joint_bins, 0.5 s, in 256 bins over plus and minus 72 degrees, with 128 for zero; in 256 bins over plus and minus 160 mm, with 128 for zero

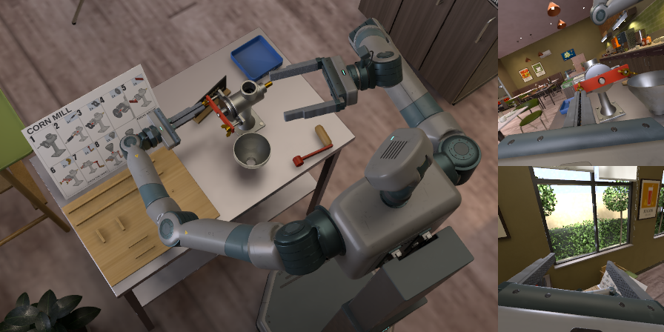R joints 84 6 -31 140 -118 81 66, 374 130 681, 28 96 -9, 92 -29 -27, 128. L joints 42 31 -34 53 -44 80 -111, 705 191 165, 11 -99 0, -97 -10 -24, 3. Torso joints 839. Camera -206 607 1920, 34 -23 -91, -50 -87 4

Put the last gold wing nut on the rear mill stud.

128 128 128 128 128 128 128 255 128 129 128 129 128 128 129 84 128
